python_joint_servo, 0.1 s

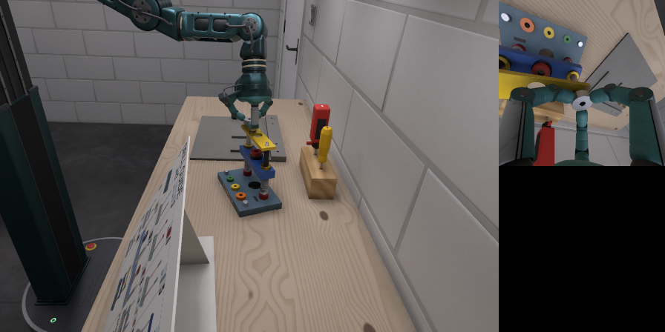R joints 16 58 33 -21 -82 -112, 630 -155 185, -3 30 -95, -12 95 30, 26, tips 0 -21 135, 19 11 135, -18 11 135. Torso joints 831. Base. Camera 580 -1008 547, 6 86 -51, 100 -4 4
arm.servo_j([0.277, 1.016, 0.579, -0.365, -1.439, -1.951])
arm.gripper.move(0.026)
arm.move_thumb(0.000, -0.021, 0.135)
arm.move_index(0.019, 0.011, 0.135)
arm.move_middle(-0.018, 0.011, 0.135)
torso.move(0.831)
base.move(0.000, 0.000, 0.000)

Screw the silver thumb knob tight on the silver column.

arm.servo_j([0.277, 1.037, 0.537, -0.392, -1.616, -1.467])
arm.gripper.move(0.011)
arm.move_thumb(0.000, -0.015, 0.132)
arm.move_index(0.010, 0.006, 0.129)
arm.move_middle(-0.009, 0.005, 0.129)
